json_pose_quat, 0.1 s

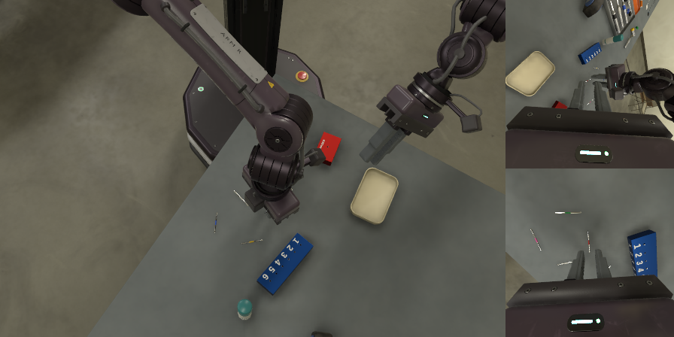R 597 -83 34, 0 0 -100, 90 43 0, 18. L 579 94 177, 41 -63 -66, 1 -72 69, 16. Camera 884 -172 933, -38 7 -92, 15 99 2
{"right": {"position": [0.597, -0.083, 0.034], "rotation": [0.000, -0.534, -0.845, 0.002], "gripper": 0.018}, "left": {"position": [0.579, 0.094, 0.177], "rotation": [0.363, 0.908, 0.083, 0.193], "gripper": 0.016}}

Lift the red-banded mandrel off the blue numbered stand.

{"right": {"position": [0.598, -0.083, 0.026], "rotation": [0.000, -0.535, -0.845, 0.001]}, "left": {"position": [0.578, 0.092, 0.174], "rotation": [0.371, 0.903, 0.085, 0.200]}}
